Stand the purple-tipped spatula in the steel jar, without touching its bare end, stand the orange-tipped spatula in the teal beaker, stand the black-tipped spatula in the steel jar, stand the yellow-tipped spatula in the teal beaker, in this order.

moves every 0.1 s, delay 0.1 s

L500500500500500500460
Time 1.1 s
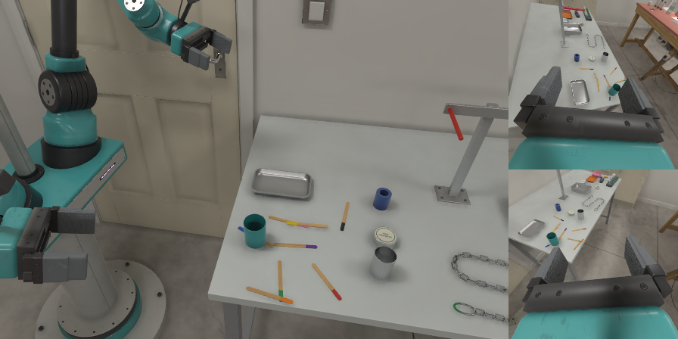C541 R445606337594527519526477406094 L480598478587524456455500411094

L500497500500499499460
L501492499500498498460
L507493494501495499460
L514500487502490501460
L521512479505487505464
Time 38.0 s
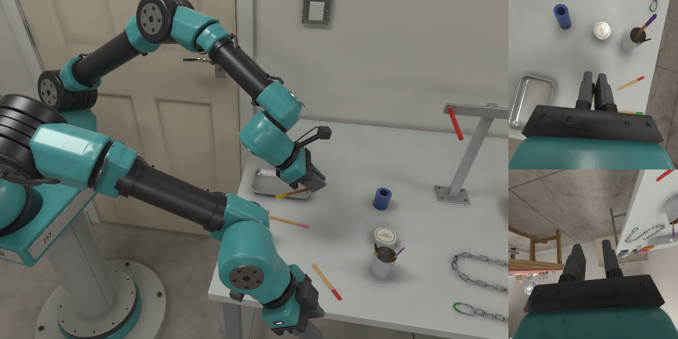C541 R529657333558581489521498598030 L538650420576565499495504400009

L465471490500498477500
L464475489499498475500
L461481488498499472500
L460486488498500470500
L462494489498501468500
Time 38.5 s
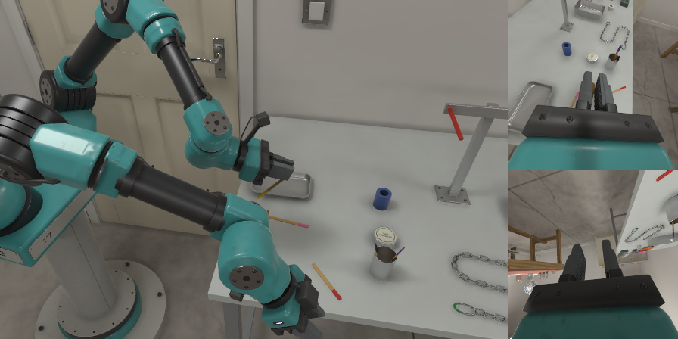C541 R529657333558581489521498598030 L520637414596530500499503400009

L467503490498501468500
L475514492497501472500
L482520495497501477500
L491520499499500486500
L496515501500499493500
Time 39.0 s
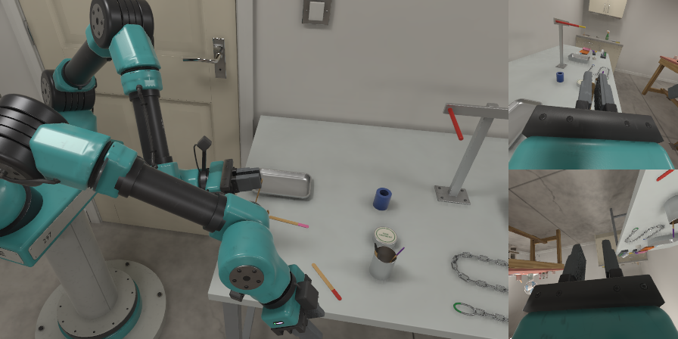C541 R529657333558581489521499598030 L505640409598478497496500400009

L499509501
hold
hold
hold
L501507500
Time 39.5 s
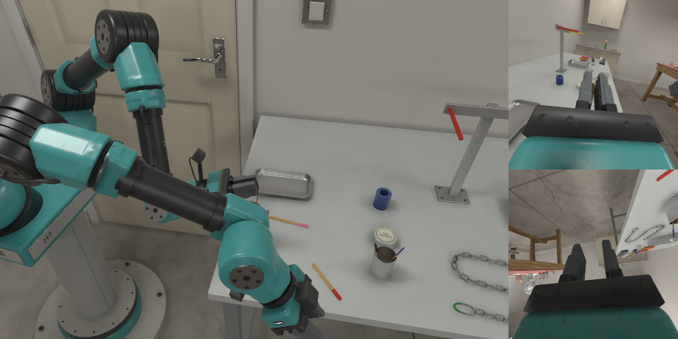C541 R529657333558581489521499598030 L503644409596472497497500400009

L501514500
L500523500
L500528500
L501531500
L501528500
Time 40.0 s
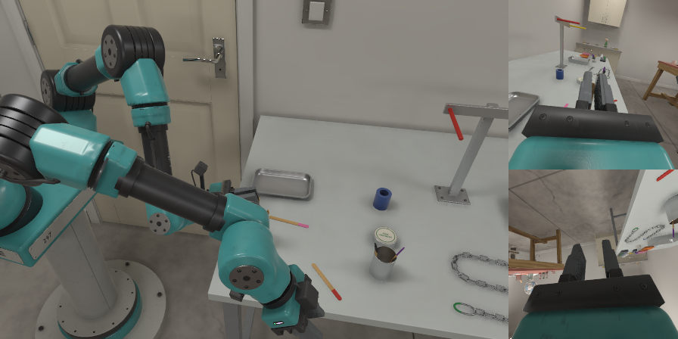C541 R529657333558581489521499598030 L504655410596472497497500400009

L500524500
L500518500
L500512500
L500507500500499500512
hold
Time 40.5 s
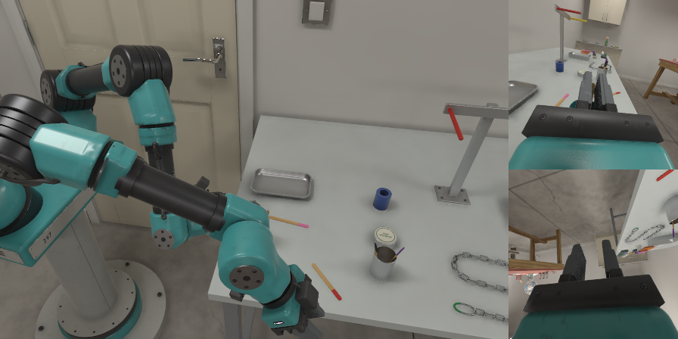C541 R529657333558581489521499598030 L504665410596472498498500400009

hold
hold
hold
hold
hold
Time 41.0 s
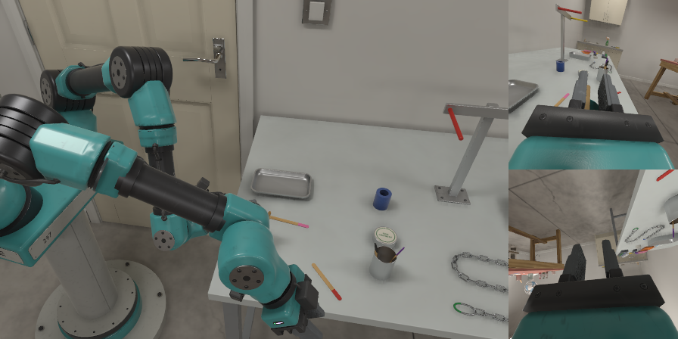C541 R529657333558581489521499598030 L504665410596472498498500400021

L496499500501501500500
L491497500501502501509
L482492501501504502500
L473488504502505503500
L467485508504506503500
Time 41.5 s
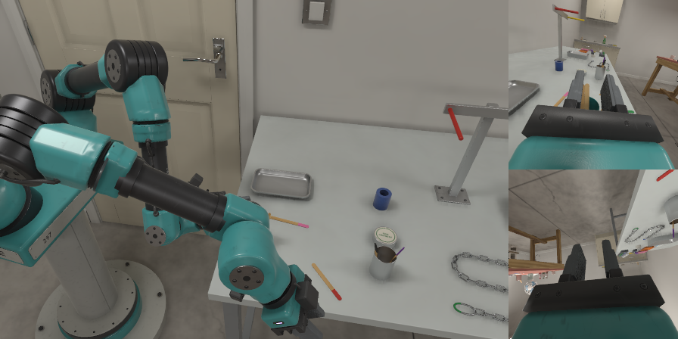C541 R529657333558581489521498598030 L498663410596474494494502400030

L464483512506507503500
L463481516507507504500
L464482517507506504500
L467483517506506503500
L473487514505505501500
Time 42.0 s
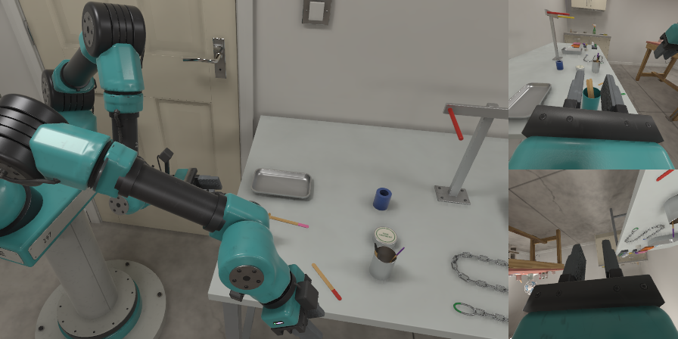C541 R529657333558581489521498598030 L479654417596483479481512402030

L481490511504504501500
L488494506503502501500
L494497503502501500500
hold
hold
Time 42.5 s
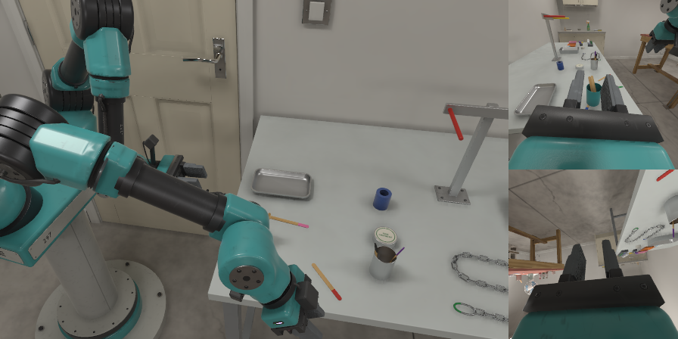C541 R529657333558581489521499598030 L471650421595485473476517405030

hold
hold
hold
hold
hold
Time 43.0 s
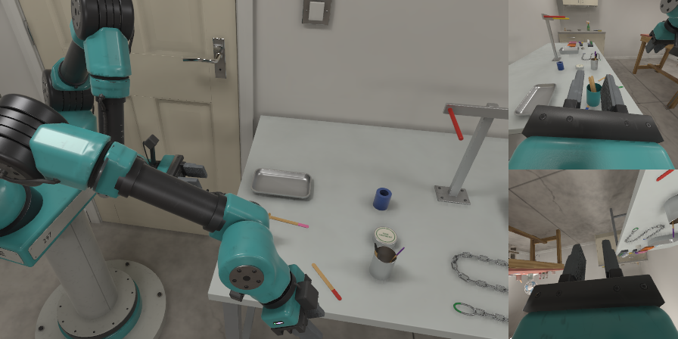C541 R529657333558581489521499598030 L471650421595485473476517404030

hold
hold
hold
hold
hold
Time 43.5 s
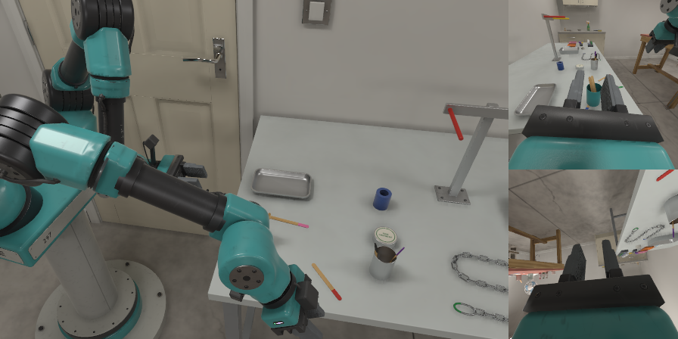C541 R529657333558581489521499598030 L471650421595485473476517404030

done
